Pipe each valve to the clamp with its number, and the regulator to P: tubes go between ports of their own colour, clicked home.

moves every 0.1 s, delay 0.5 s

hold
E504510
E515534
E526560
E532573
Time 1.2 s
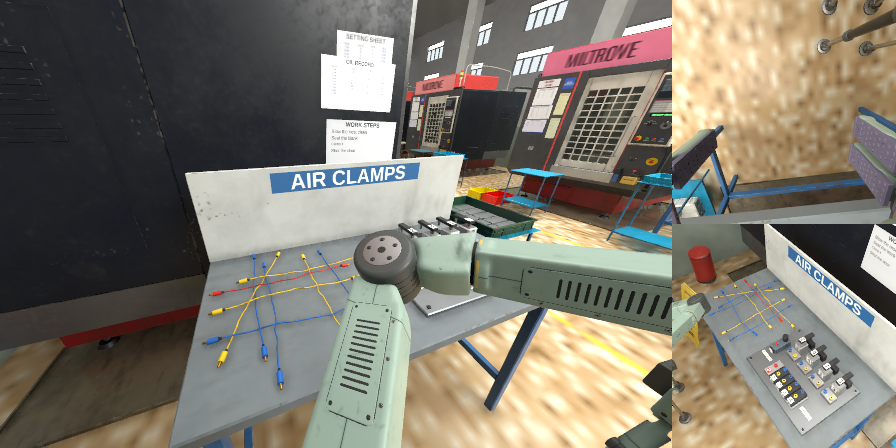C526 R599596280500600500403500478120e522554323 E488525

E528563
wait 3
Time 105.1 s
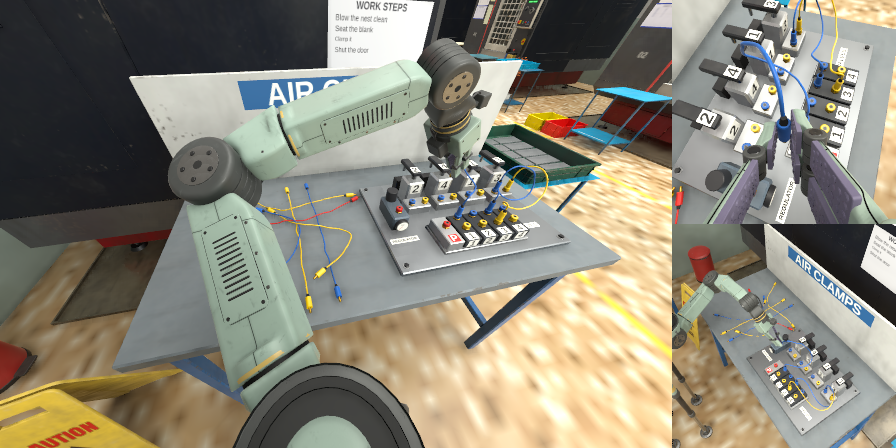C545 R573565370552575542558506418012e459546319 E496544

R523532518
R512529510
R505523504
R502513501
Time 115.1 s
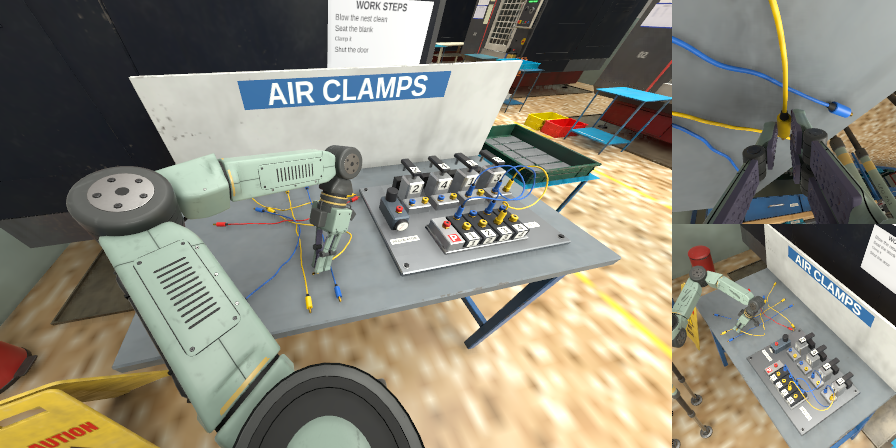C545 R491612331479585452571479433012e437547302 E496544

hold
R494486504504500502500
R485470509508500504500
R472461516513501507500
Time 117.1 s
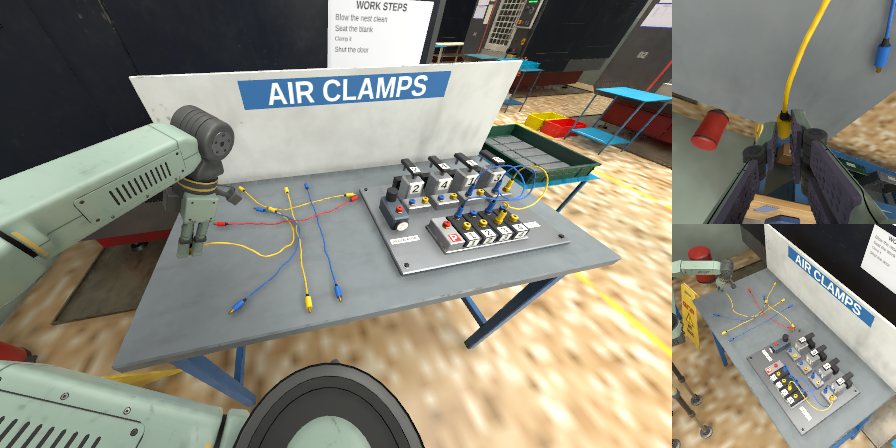C545 R420593325461589475562505422012e419542254 E496544

R495519498
R498510499
hold
hold
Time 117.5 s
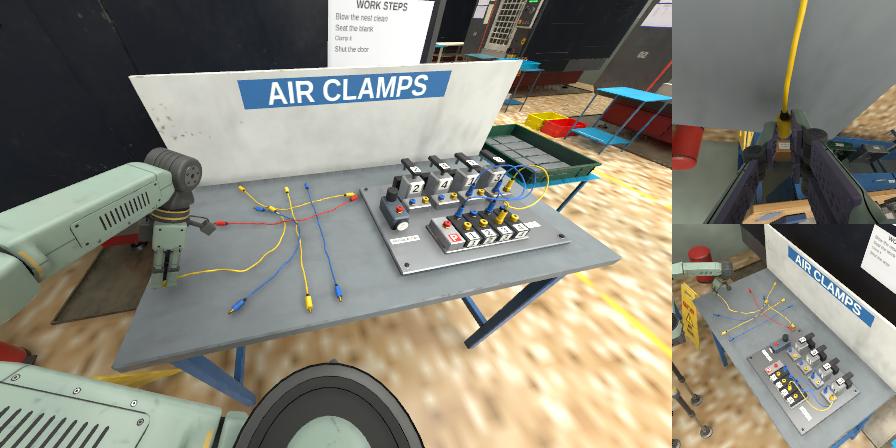C545 R404610317470585457558481421012e417546253 E496544

R501500501500500499510
hold
R500500500
hold
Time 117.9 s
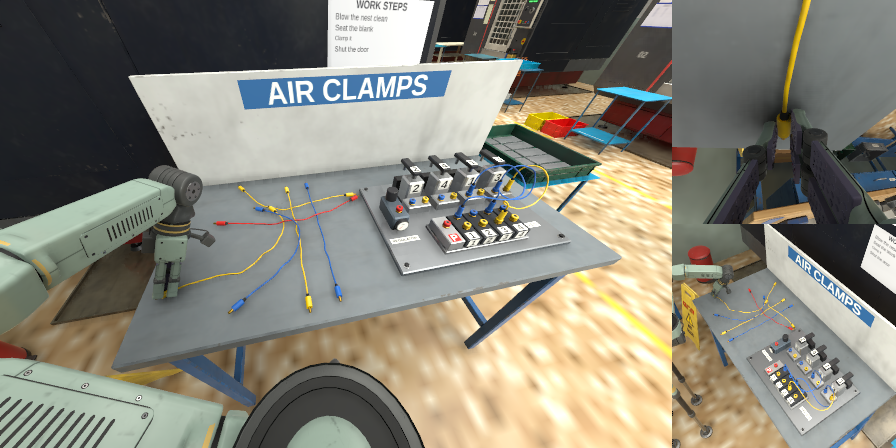C545 R402616315470585456558480421012e416548254 E496544

R500497501
R504485506
R508471512
R513459518
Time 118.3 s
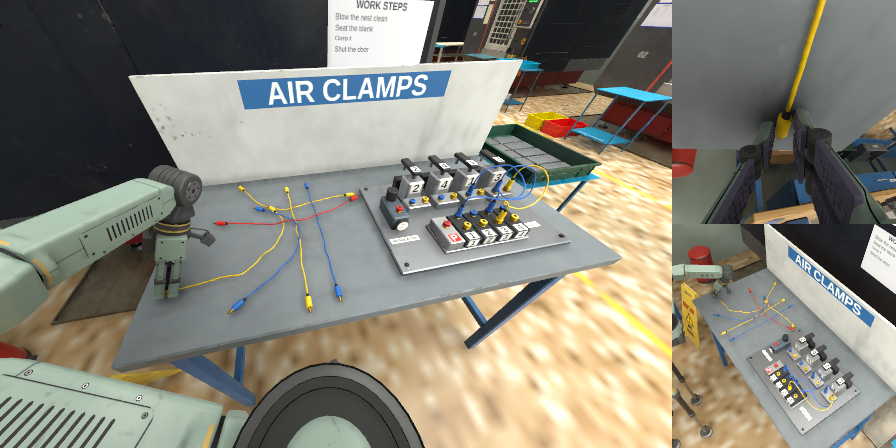C545 R403616316471585456558479421022e416548254 E496544

R516454523e508488520
R518466529500503500500
R521480537501507499522
R526490545502512497500
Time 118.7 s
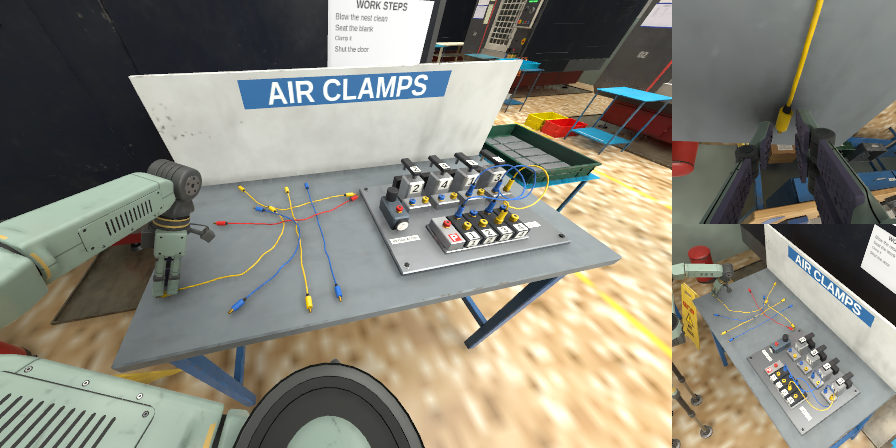C545 R404612317471585456558480421023e417547254 E496544

R530493552503517496500
R533494556504521495500
R533495557504523495500
R533496557504525495500
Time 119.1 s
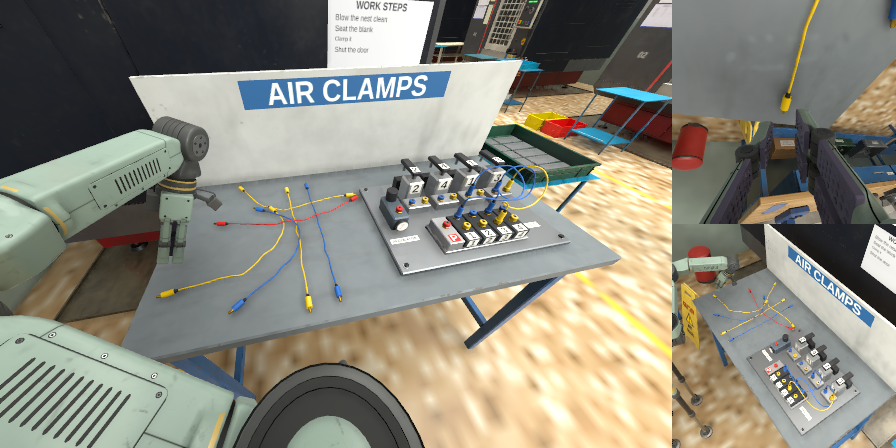C545 R410596329470585458555480419023e420542263 E496544

R532498556503525496500
R532501556503524496500
R532504556503523497500
R527509550503519498500
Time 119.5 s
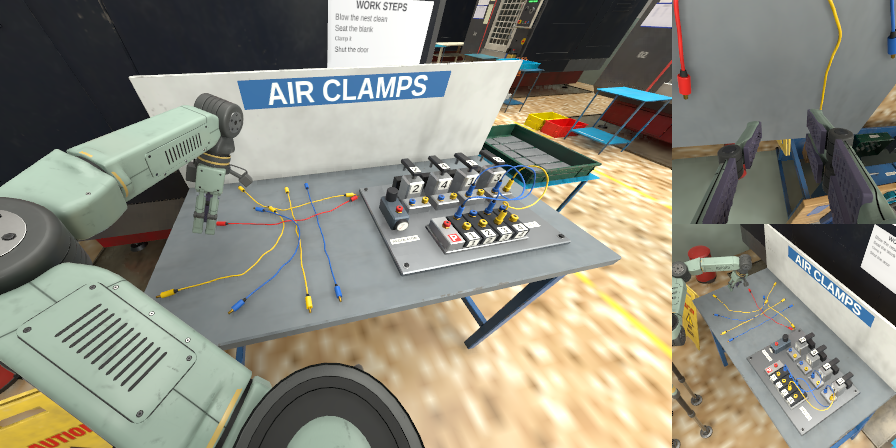C545 R423593351466589470531481407045e425542279 E496544

R522513541502514499500
R514517526502509499500
R508518514501506500500
R502513505501503500500
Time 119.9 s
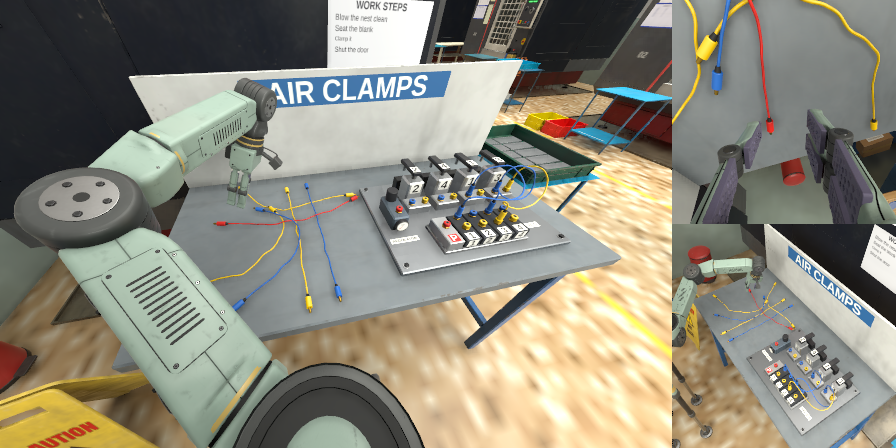C545 R437592375464592486496483402045e434544295 E496544

hold
R499500500
hold
R499501500500501501478
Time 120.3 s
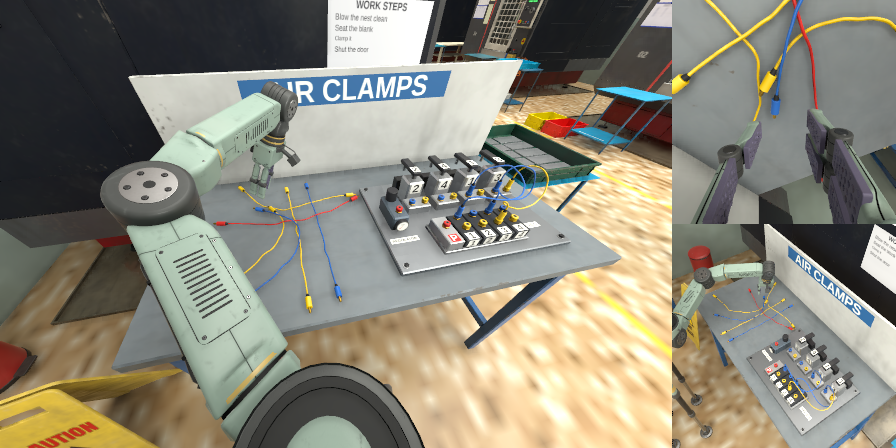C545 R445598390464593494477486404045e442548307 E496544

R493507502499503505500
R486514503499505511500
R486522503499508515500
R488525502499510515500
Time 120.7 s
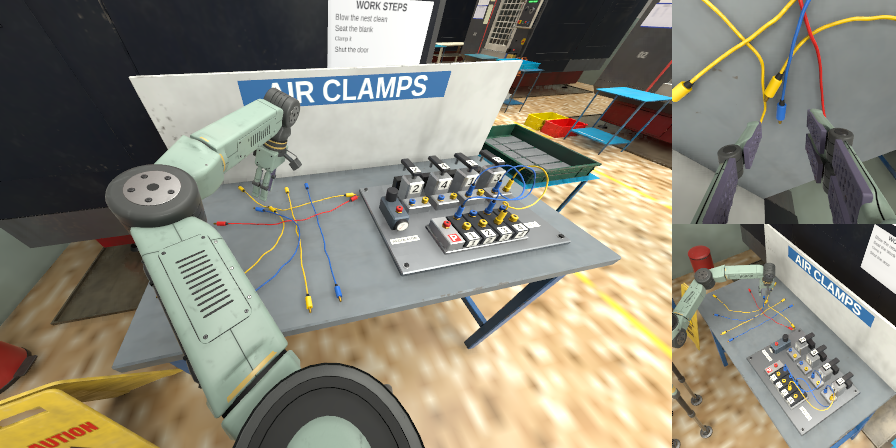C545 R446600391464593496476486404045e442550307 E496544

R491524501499506509500
R494521500500502503500
R496516500
R497510500
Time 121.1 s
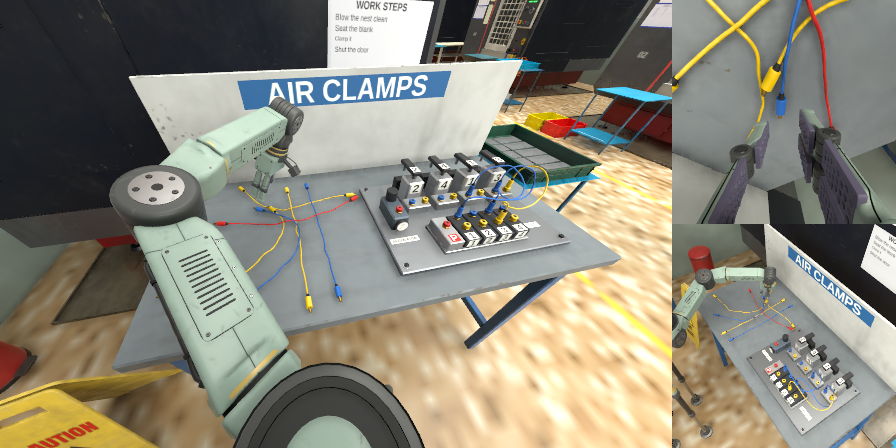C545 R442604392454589497472482406025e442550308 E496544

R499506500
R500504500500500500477
R500502500
hold
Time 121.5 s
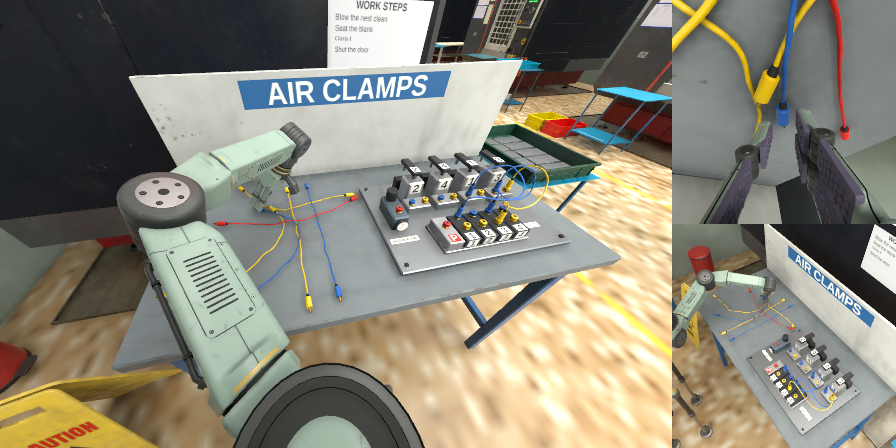C545 R439614392444583500467477408023e441553308 E496544

hold
hold
hold
R500500500
